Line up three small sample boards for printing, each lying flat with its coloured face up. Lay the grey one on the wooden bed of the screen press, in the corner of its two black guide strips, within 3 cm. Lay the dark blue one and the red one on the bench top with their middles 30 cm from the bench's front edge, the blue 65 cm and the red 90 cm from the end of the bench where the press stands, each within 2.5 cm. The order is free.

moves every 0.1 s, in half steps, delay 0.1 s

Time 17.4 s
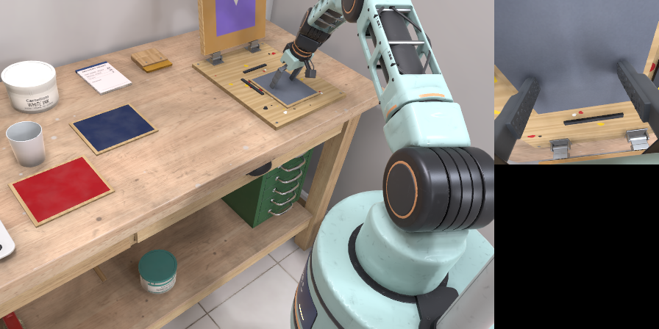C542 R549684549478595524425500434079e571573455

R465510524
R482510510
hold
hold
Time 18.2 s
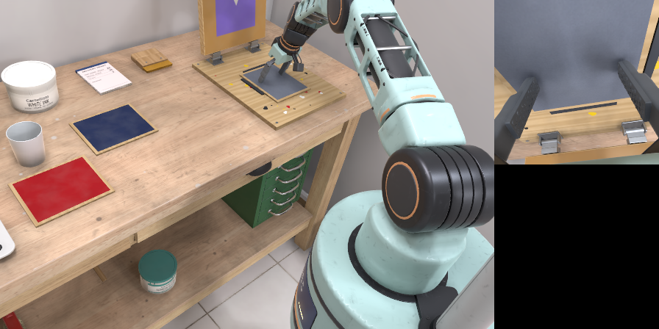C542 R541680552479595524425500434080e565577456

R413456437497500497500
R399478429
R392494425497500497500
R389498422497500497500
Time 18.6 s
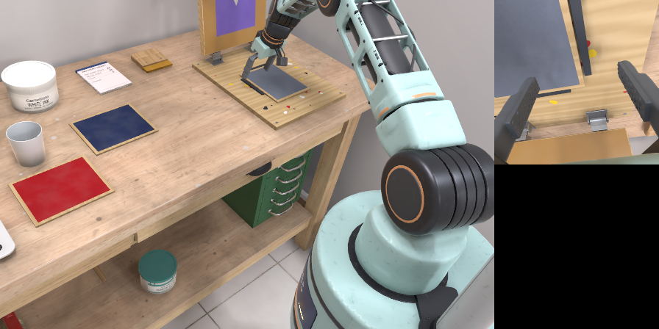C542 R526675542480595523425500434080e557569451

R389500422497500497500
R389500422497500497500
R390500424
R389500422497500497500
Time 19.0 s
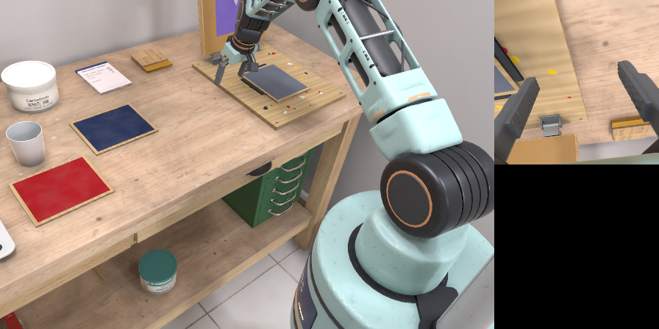C542 R504675527481596521425500434080e541563441

R390498424497500497500
R389498422
R389500422496500499500
R390500424
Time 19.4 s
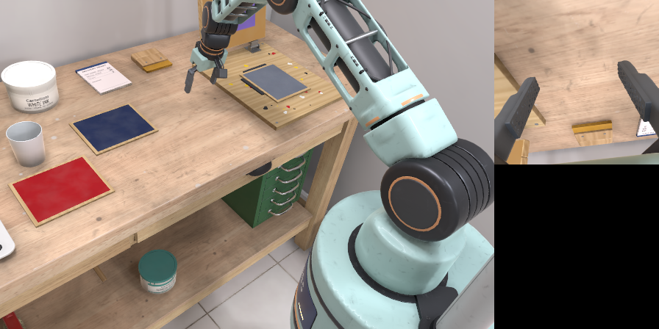C542 R484675513483597520425500434080e528562432

R390500424497500497500
R389500422497500497500e430518443
R389498422
R390500424497500497500
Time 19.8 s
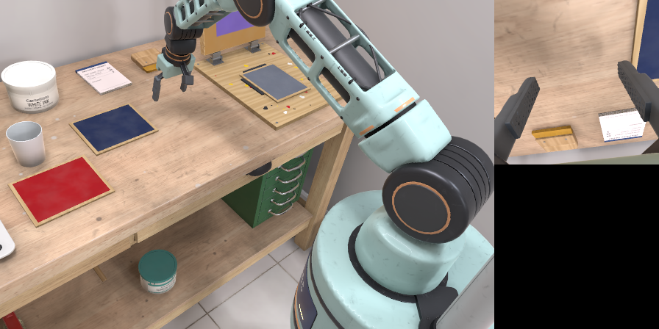C542 R466675502484597518425500434080e519564425

R390504424
R392512425497500497500
R400528431
R414540439
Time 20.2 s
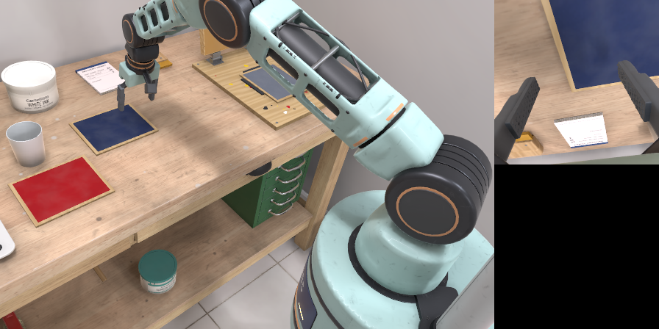C542 R446676488486598517425500434080e509570416

R437542456499500499500
R457536469
R479522485
hold
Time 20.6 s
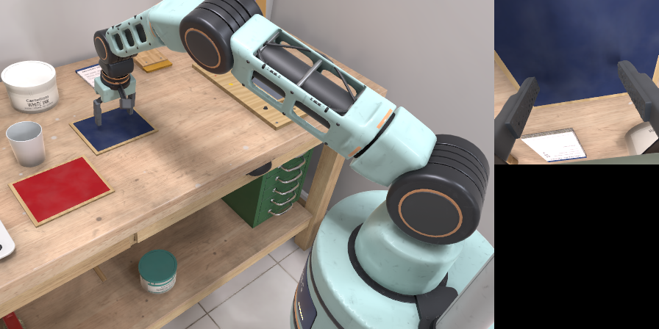C542 R435684481487598516425501434080e502579412

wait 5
R501498501
hold
hold
hold
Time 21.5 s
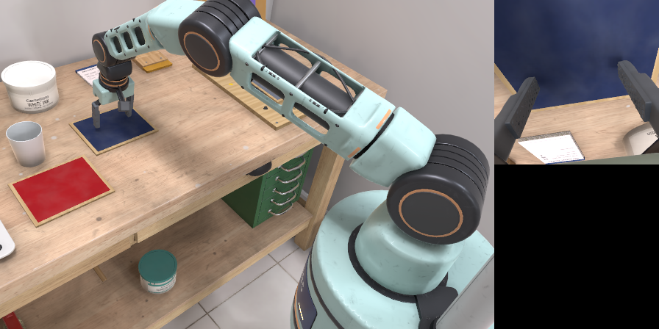C542 R435684480487598516425500434080e501581411

R500512500
R500522500
R504528501
R509522508
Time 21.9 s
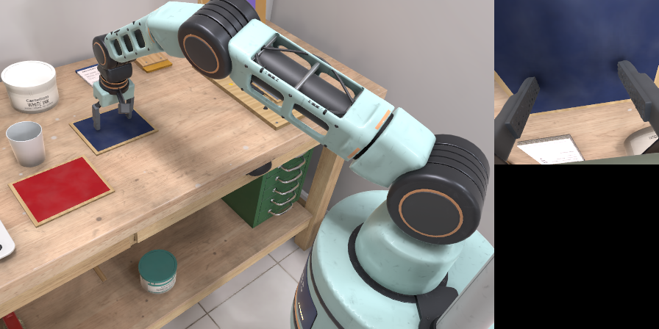C542 R435687481487598516425500434080e501582412

R527512524
R547510543
R567510560
R582510571
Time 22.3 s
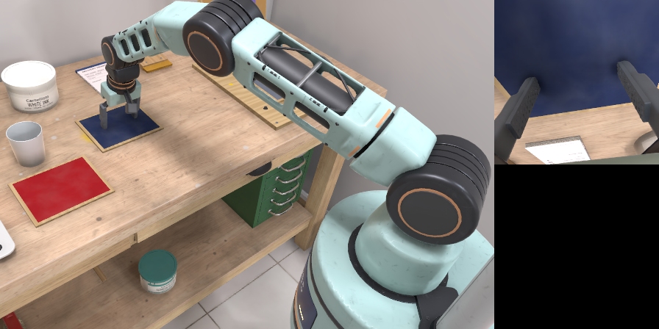C542 R441688486486598516425500434079e504582416

R590510577
R593508579
R593508579
R590508579
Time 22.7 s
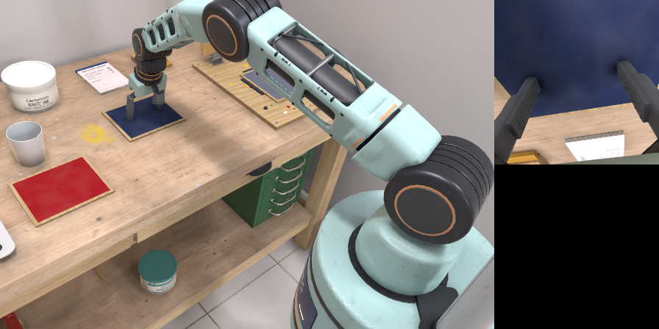C542 R454688498486598516425500434079e510580423

R586508575
R580508570
R564508554
R547508540
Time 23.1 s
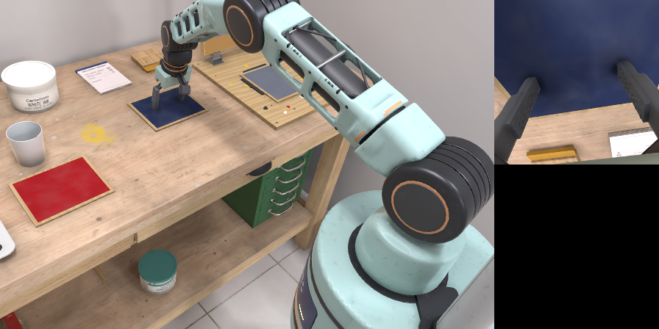C542 R468688511486598516425500434079e518580431

R527508521
R513508510
hold
hold
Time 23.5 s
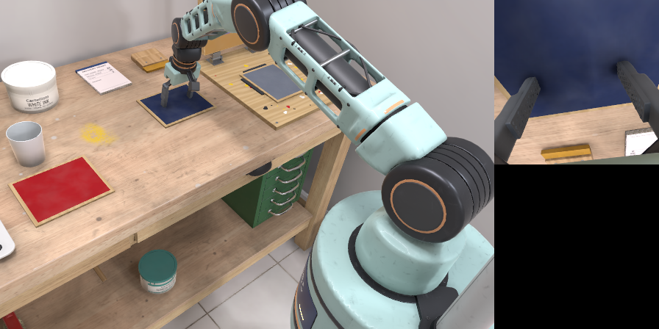C542 R473688514486598516425500434079e521580435

R504494499
R500476494
R490446479
R475422459
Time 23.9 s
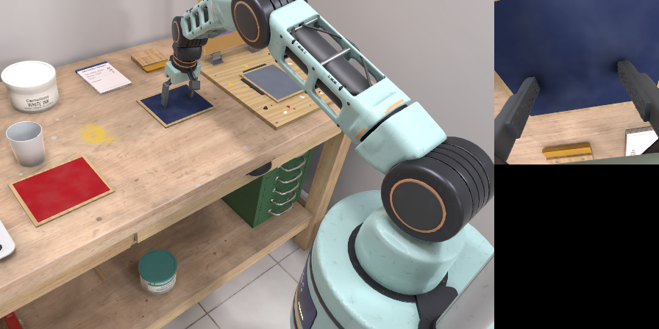C542 R472684513486598516425500434080e521577433

R461432431
R449458409
R441484395e460456430
R438494389e457466427
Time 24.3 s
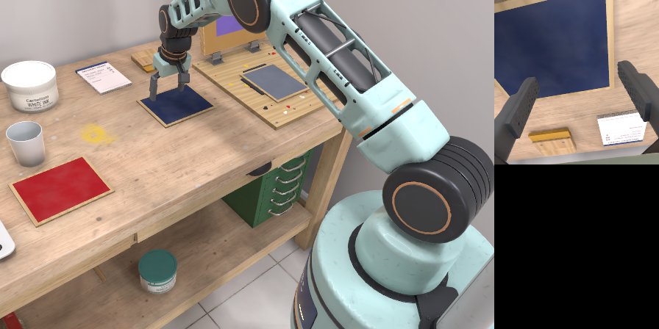C542 R465675502486598516425500434080e518568426

R438498389e458474428
R438500389e462478430
R438500389e462482430
R438498389e464484428
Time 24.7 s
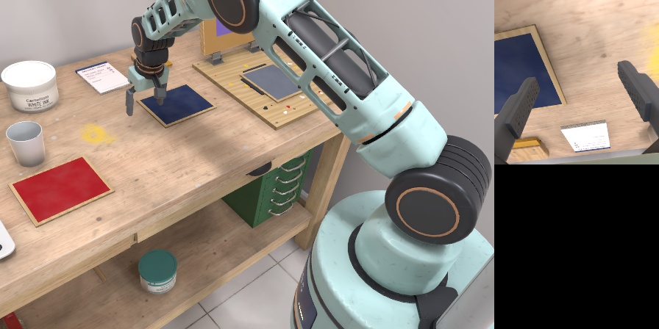C542 R454675482486598516425500434080e511562413

R436498388e467488428
R438500389e468492427
R436500390e469496428
R438500389e471498427
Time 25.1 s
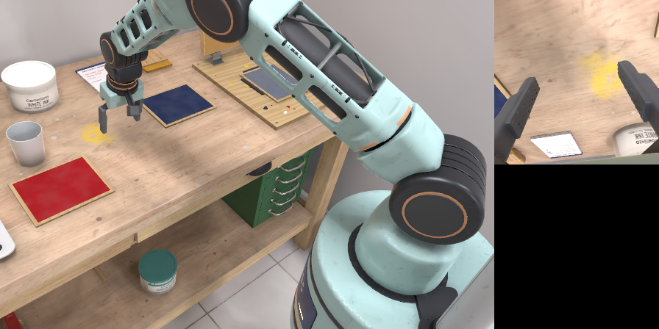C542 R442675462487598516425501434080e504560400

R438498389e471502427
R438500389e474506427
R436504390e472514428
R439514393e474520432
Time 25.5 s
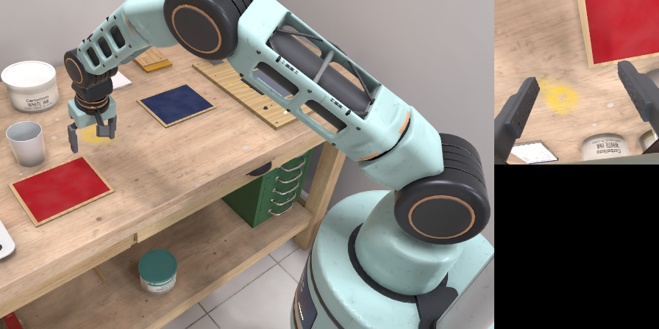C542 R431675443487598516425501434080e499560387

R446528403e472530442
R454540416e474538452
R464542440499500501500e477538466
R475536459
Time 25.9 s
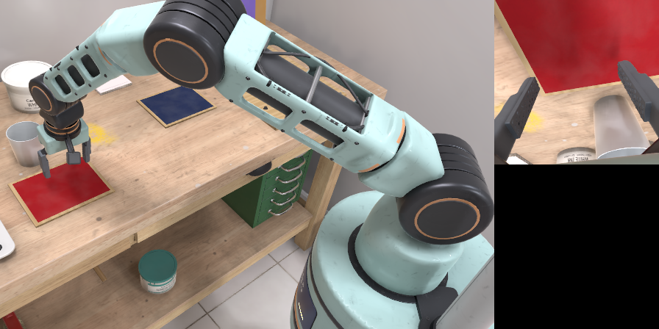C542 R420681425487598516425501434080e493566375

R488520480
hold
hold
hold
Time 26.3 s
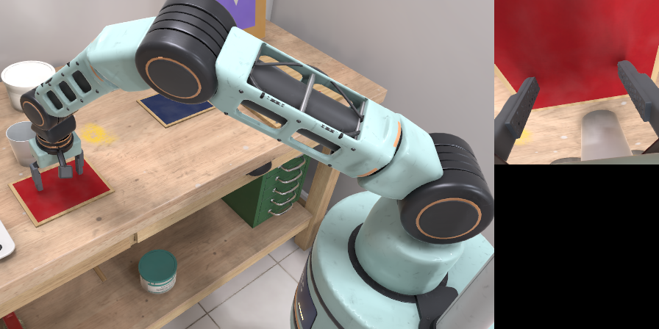C542 R419684422486598515425500434080e492569373

R500512500
R501524499
R506528503
R514520508
R538510524
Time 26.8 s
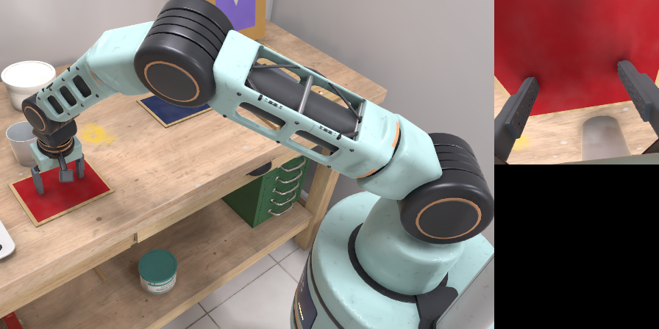C542 R419688422486598516425500434079e491570374

R567510540
R587510560
R593508574
R582510588
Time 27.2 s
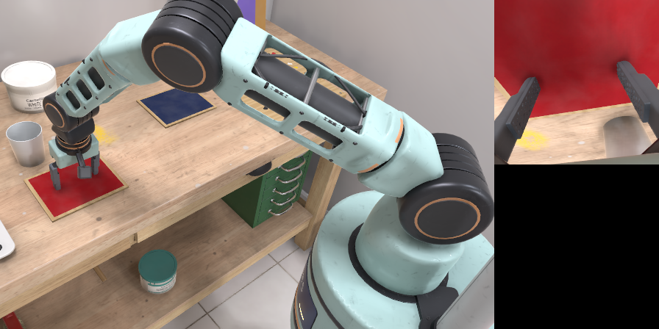C542 R430688430486598516425500434078e495564381

R565510600
R537508611
R509508620
R477508621
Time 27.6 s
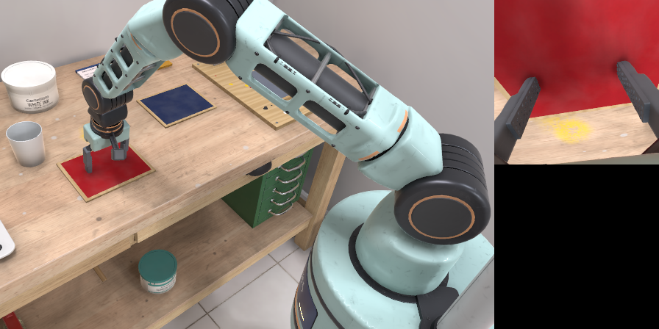C542 R440688447486598516425500434078e499564394

R455508612
R442508597
R440508581
R448508561
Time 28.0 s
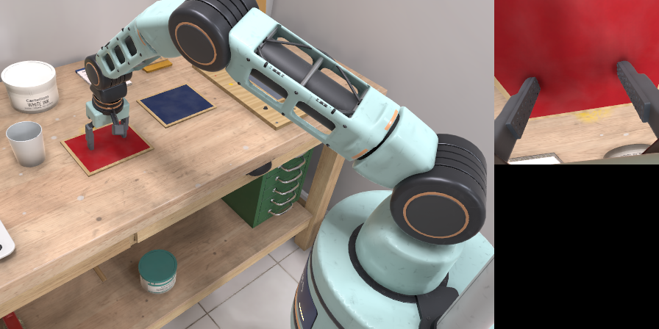C542 R434688464487598515425500434078e498574402

R460508544
R478508526
R490508513
hold
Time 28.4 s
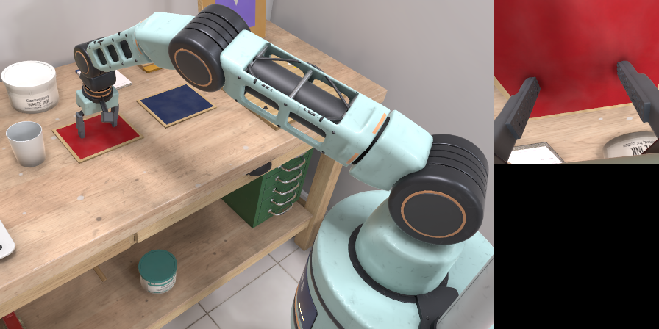C542 R426688473487598515425500434079e498586408

hold
R499496501
R499478501
R504446496
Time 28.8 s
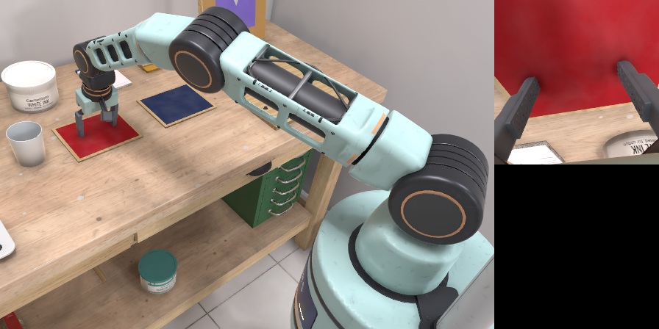C542 R426687474487598515425500434080e498586408

R511412489
R520398477
R525400471
R524422476
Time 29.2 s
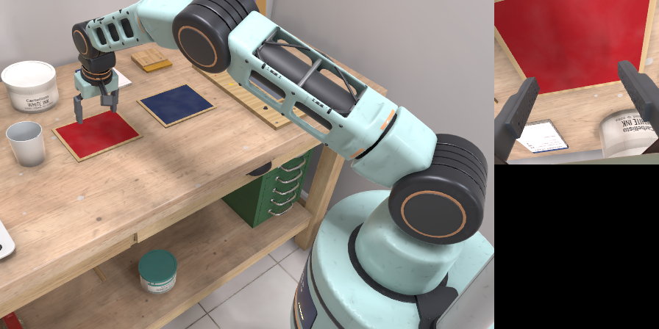C542 R428673471486598515425500434080e500576406

R518446481
R510472490
hold
hold
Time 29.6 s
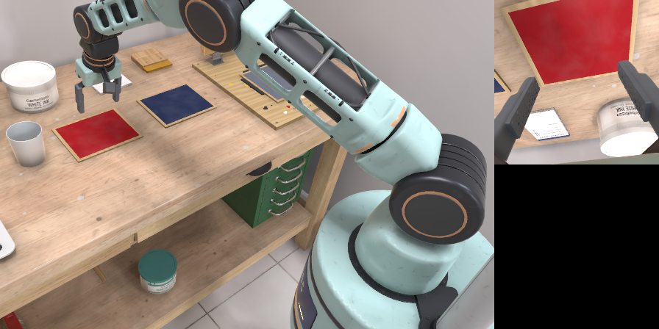C542 R431664468486598516425500434080e502564402

hold
hold
hold
hold
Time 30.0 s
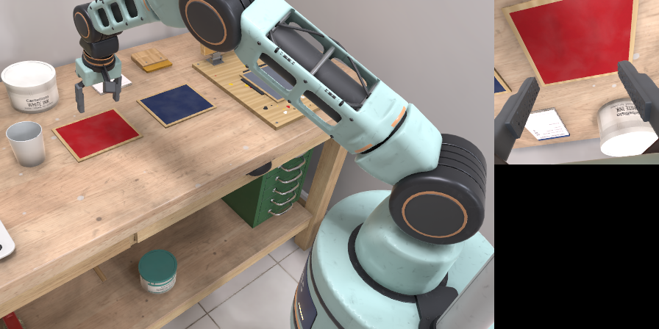C542 R431664468486598515425500434080e502564401

hold
hold
hold
hold
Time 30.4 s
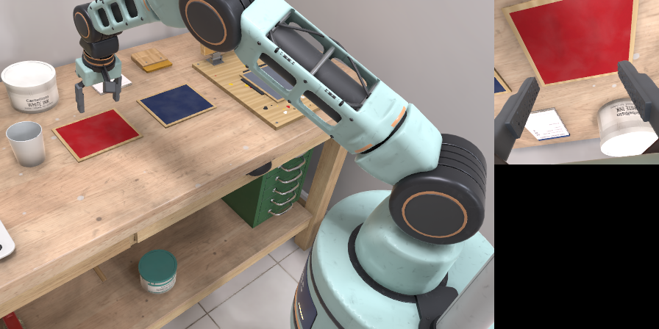C542 R431664468486598515425500434080e502564401

done
